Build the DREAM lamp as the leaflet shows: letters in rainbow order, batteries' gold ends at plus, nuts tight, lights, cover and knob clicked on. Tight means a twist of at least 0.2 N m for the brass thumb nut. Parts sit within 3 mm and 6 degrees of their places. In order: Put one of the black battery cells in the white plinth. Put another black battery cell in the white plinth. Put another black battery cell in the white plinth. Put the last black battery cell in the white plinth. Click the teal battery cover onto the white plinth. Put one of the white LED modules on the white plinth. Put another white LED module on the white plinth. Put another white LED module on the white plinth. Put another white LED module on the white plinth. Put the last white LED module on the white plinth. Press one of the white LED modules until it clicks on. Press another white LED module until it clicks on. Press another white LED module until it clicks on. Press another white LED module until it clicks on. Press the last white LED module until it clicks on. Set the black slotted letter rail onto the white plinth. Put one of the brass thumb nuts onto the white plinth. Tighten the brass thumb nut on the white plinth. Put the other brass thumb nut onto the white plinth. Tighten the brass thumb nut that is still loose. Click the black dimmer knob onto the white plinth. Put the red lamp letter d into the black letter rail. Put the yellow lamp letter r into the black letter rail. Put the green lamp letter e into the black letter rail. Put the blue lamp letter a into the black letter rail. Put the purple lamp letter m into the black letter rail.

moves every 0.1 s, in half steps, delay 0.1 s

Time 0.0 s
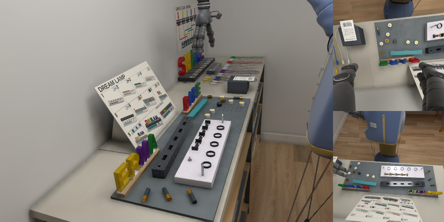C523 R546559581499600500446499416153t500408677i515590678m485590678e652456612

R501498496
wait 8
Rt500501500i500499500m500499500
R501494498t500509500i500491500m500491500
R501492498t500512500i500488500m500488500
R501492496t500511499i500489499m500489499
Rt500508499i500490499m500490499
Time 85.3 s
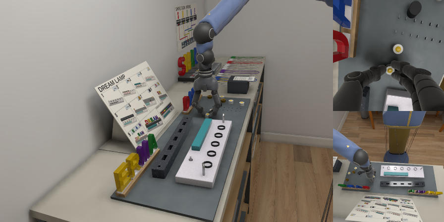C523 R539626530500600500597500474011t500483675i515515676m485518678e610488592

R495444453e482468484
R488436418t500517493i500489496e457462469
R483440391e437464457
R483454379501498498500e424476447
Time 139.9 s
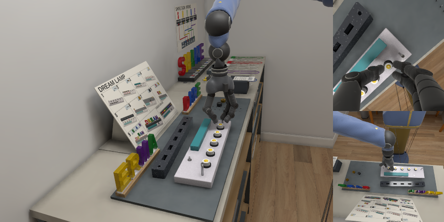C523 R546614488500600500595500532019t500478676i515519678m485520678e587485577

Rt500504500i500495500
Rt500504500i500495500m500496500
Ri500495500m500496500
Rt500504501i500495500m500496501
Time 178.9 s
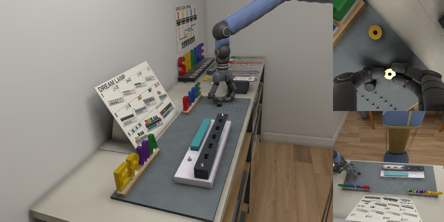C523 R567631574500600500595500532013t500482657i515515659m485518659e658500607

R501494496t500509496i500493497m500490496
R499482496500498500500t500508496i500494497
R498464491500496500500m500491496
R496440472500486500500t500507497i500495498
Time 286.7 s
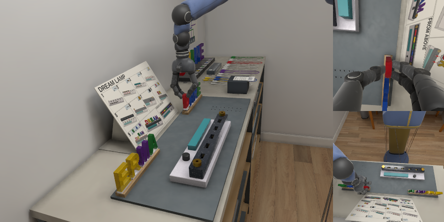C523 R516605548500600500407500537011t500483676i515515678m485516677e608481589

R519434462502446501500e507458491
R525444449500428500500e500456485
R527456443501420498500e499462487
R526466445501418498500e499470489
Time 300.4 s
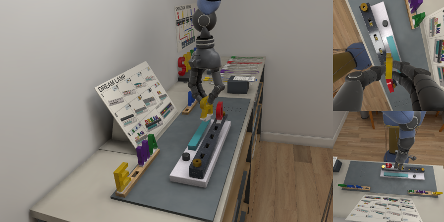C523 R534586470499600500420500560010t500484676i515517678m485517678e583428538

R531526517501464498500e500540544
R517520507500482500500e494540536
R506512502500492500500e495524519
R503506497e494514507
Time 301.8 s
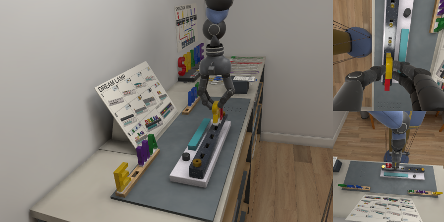C523 R540592474500600500408500539010t500484676i515517678m485517678e582435545

R499498496
hold
R501498496
hold
R501500496502500501500
R500506492503502503500
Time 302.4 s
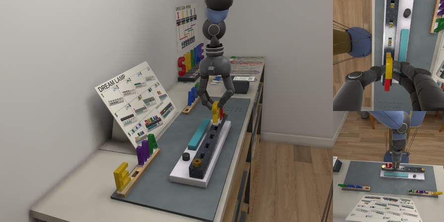C523 R539592474500600500408500539010t500484676i515517678m485517678e582435545

R501510490503502505500
R500512492
R501512496501502502500
R501512496
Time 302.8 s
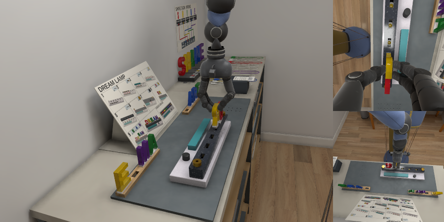C523 R539595473498600501408498540010t500484676i515517678m485517678e579437543

R501512496
R501514496
R502512499
hold
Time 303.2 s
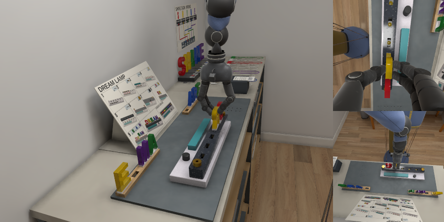C523 R539598473498600502409497541010t500484676i515517678m485517678e577439543

hold
R501498496
hold
hold
Rt500509496i500492497m500492497
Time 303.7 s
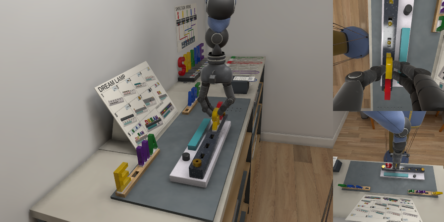C523 R539599473498600502409497541010t500484676i515517678m485517678e577439543

Rt500501500i500499500m500499500
Rt500499500i500501500m500501500
Rt500498500i500503500m500503500
Rt500497500i500504500m500504500
Rt500496500i500504500m500504500
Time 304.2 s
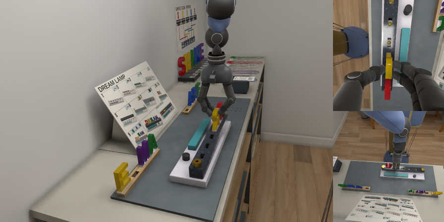C523 R539599473498600502409497541017t500481676i515520678m485520678e577440543

Rm500502500
Rt500497500
hold
hold
Rt500499500
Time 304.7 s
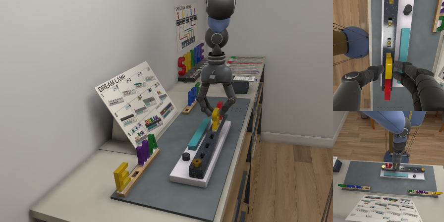C523 R539599473498600502409497541024t500476677i515522678m485522678e577440543

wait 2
R500482500500502500500t500499500i500501500m500501500
R500464506500506500500
R502446530500524500500e547470526
R501440556500542500500m500501500e566488560
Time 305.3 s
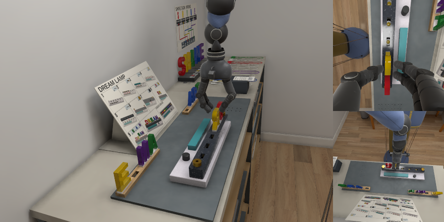C523 R539594474498600502410497544025t500476677i515523678m485523678e579437544

R499448577500556500500e569522586
R498466587501564498500
R496478595501570498500
R494484600501574498500
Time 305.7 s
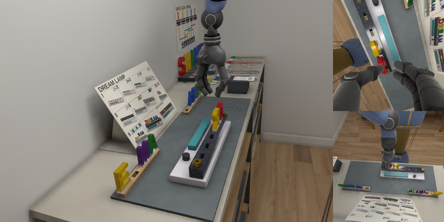C523 R539584494499600501442498582026t500475677i515523678m485523678e597438562

R497488605502580499500e565520562
R500494610502582501500e565522558
R500500610502582501500e563528557
R498504610502580501500e557534554
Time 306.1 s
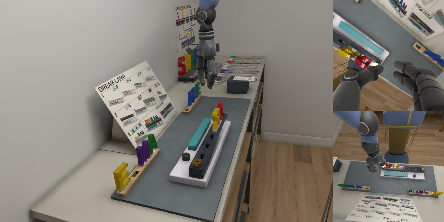C523 R538583518500600501498499600026t500475677i515523678m485523678e612443575

R496506609502580501500e556544553
R497508605502580501500e557582570
R497510605502580501500e556602574
R498514610502580501500
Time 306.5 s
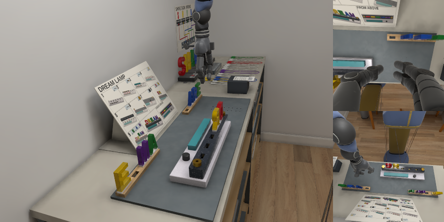C523 R538585542501600500555500583026t500475677i515523678m485523678e625458589

R498516610502580501500
R498516608502580501500
R498518608502580501500
R497522607502580501500e526534518
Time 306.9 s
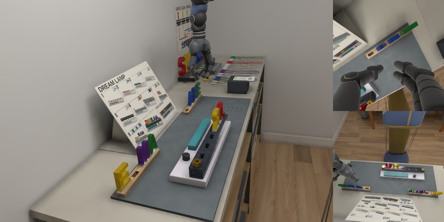C523 R538590566501600499593500538026t500475677i515523678m485523678e635468596

R497526607504580501500
R497528605504578501500
R498530595502570501500
R499532577502556501500
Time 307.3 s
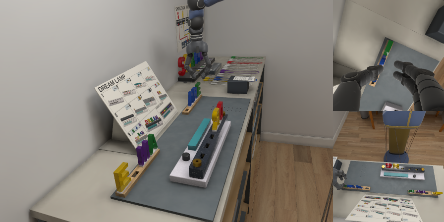C523 R537597589500600498598499482026t500475677i515523678m485523678e639475600

R498528551504540501500e495522505
R499522525504522501500
R500512508502510501500
R500508500
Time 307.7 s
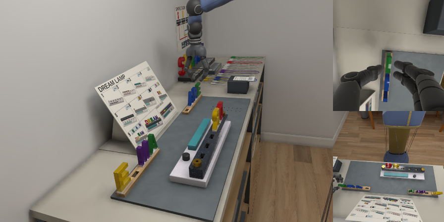C523 R537602597500600499592499462026t500475677i515523678m485523678e639478600

hold
R501500496
hold
hold
hold
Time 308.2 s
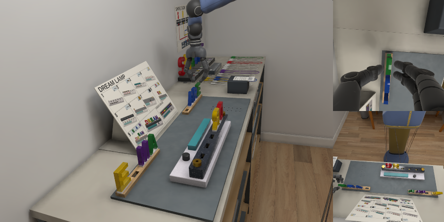C523 R537603597500600499592500462026t500475677i515523678m485523678e638479601

hold
R502510499502500501500
R502526499
R503532497
R501524496e496528505
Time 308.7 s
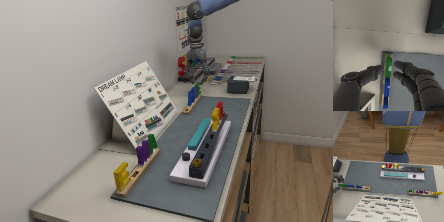C523 R537608597500600500592500462026t500475677i515523678m485523678e638481601

R501512496
hold
hold
Rt500504500i500495500m500496500
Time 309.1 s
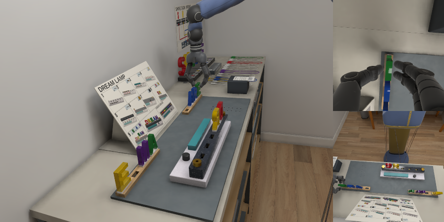C523 R537610597500600500592500462026t500475677i515523678m485523678e638483601

Rt500505500i500494500m500495500
Rt500505500i500494500m500495500
Rt500505500i500494500m500495500
Rt500505500m500495500
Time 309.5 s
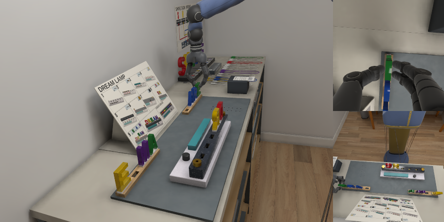C523 R537610597500600500592500462016t500480677i515518679m485519678e638483601

Rt500503499i500497499m500498499
Rt500510495i500492496m500493496
Rt500516492i500486494m500488495
Rt500518492i500486494m500486495
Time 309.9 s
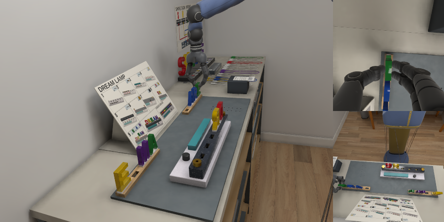C523 R537610597500600500592500462012t500482676i515516678m485517677e638483601

Ri500485494m500486495
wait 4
R501494498
hold
hold
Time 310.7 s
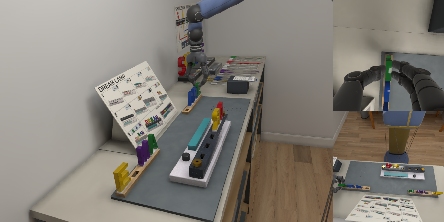C523 R537610597500600500592500462011t500483676i515515678m485516677e638483601

hold
R501482498
R501462498
R501434498
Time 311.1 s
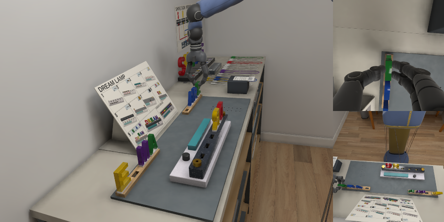C523 R537606597500600500592500462011t500483676i515515678m485516677e639482601

R502410494
R502392484500492500500e510458493
R500380471500482500500e506446487
R496382447501468498500e499444483
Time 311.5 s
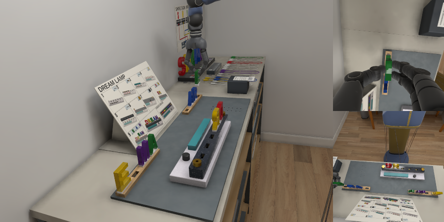C523 R537585595499600500595501468011t500483676i515515678m485516677e643473600

R496394426501456498500e493448481
R496406412501446498500e487450480
R497418399499438498500e483452479
R498430389499430498500e477454477
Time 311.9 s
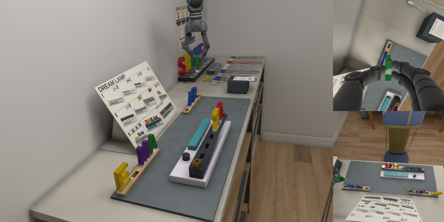C523 R536567580499600501600501499011t500483676i515515678m485516677e642464597

R497438385498426499500e474456476
R495446378498424499500e468460474
R496454376498424499500e464454467
R496462374499422498500e461432454
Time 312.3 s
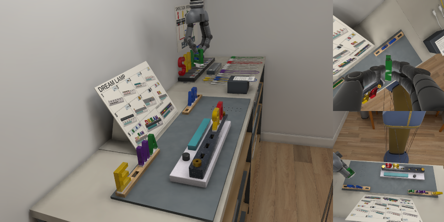C523 R535555556499600500586500550011t500483676i515515678m485516677e637454592

R497468372498420499500e458432449
R495474370498418499500e454452456
R497480370498418499500e451466459
R497488370498418499500e446470457
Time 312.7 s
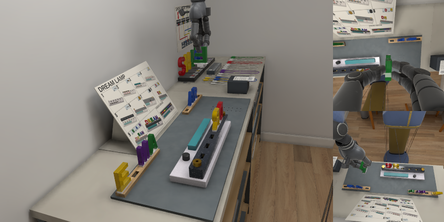C523 R534549526500600501537499593011t500483676i515515678m485516677e626438579

R495494370498418499500e442472454
R495500370496418499500e437478451
R496506368496418499500e434480446
R498516368498418499500
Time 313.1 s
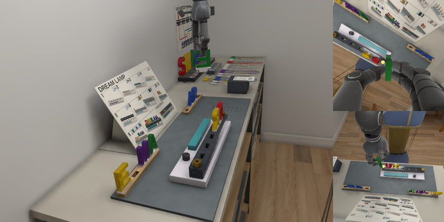C523 R533549499500600501478499598011t500483676i515515678m485516677e612431567

R497524370498420499500
R496536374496422499500e419500440
R497550379496426499500e418508437
R498566389498434501500e415522440
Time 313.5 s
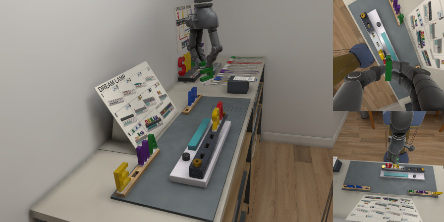C523 R532556473501600501429500570011t500483676i515515678m485516677e594429551

R499580402498444501500e413536446
R499596425498454499500e416552459
R500610448498466499500e423566472
R501604473498482501500e443568490
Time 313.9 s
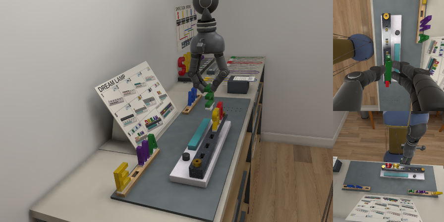C523 R531573459501600501410500544011t500483676i515515678m485516677e580434542

R503584490498494501500e457574513
R503558497e471564521
R502534499
R501516496
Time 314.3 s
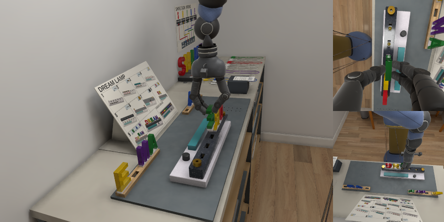C523 R531590457501600500408501539011t500483676i515515678m485516677e570448541

R502506494
hold
hold
hold
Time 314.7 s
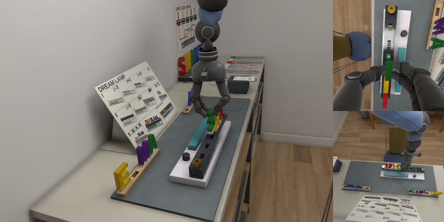C523 R531591457500600500408500539011t500483676i515515678m485516677e569450541

hold
hold
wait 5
R503506497499502502500
R505512495501504504500
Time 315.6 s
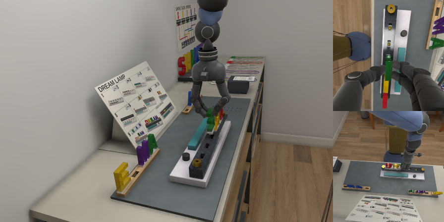C523 R531592457500600500408500540011t500483676i515515678m485516677e569451542

R507514496501504504500
R505512495
R503512497499502502500
R501512498
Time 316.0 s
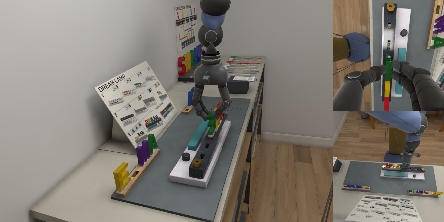C523 R532595456498600500409498542011t500483676i515515678m485516677e568453542

R502514499
R501514498
R501510496
hold
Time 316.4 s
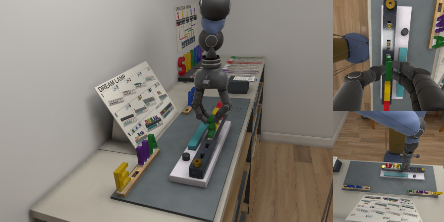C523 R532598457497600500409498542010t500483676i515515678m485516677e566455542

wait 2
Rt500509497i500492497m500493498
Rt500499500i500499500m500499500
Rt500498500i500501500m500501500
Rt500498500i500503500m500503500
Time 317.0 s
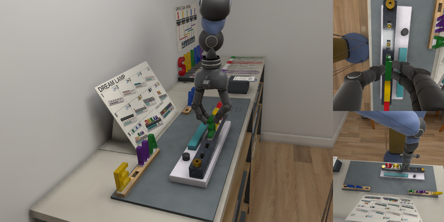C523 R532598457497600500409498542014t500481676i515516678m485517678e566455542

Rt500497500i500504500m500504500
hold
Ri500504500
Rt500498500m500502500
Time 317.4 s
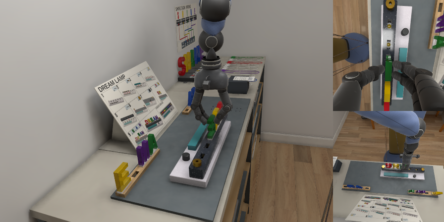C523 R532599456497600500409498542021t500478676i515521678m485521678e566455542

hold
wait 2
R500482500500502500500t500498500i500501500m500501500
R500464506500506500500
R499448527501522498500m500501500
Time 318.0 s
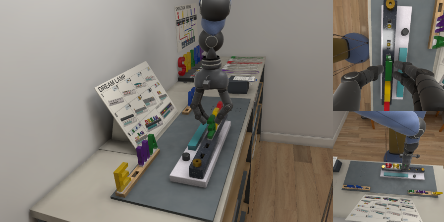C523 R532596457497600500410498543024t500476676i515523678m485522678e568453543

R496442549502542499500e549470541
R494450573502562501500e559478556
R493464590500574500500e564494568
R494480596501580498500e559510571
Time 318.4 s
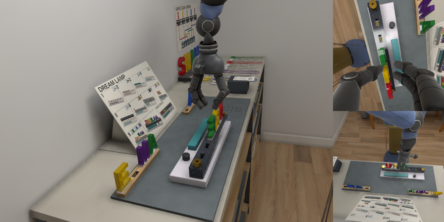C523 R531587467498600501425498566026t500475676i515523678m485523678e577449550

R493488598501582498500e556516566
R492494595502580499500e553520561
R492498593502580501500e552524558
R494504594502580501500e551528556
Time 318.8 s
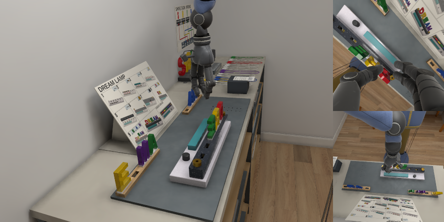C523 R530584488499600501475499597026t500475676i515523678m485523678e590451565

R494506596502580501500e549528554
R494510596501580498500e546532549
R494510596501580498500e547534547
R492514595502580501500e546536544
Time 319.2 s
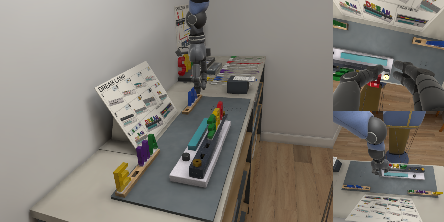C523 R528586512501600500541500591026t500475676i515523678m485523678e603458579

R494516596502580501500e542536541
R494518596502580501500e541536539
R494518596502580501500e536538533
R494522596502580501500e533540530
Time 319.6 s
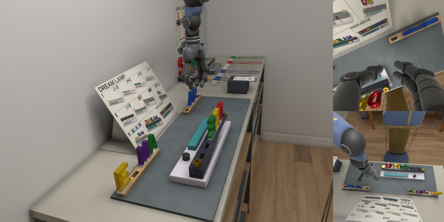C523 R526590534501600500586500552026t500475676i515523678m485523678e613466587

R492526595502580501500e533540530
R492530593504578501500
R495532590504574501500
R496532574502562501500
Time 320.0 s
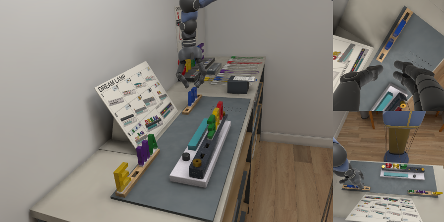C523 R525596552501600499600499502026t500475676i515523678m485523678e618472591

R497530555502548501500
R498524530502530501500
R499516512501514502500
R499510502
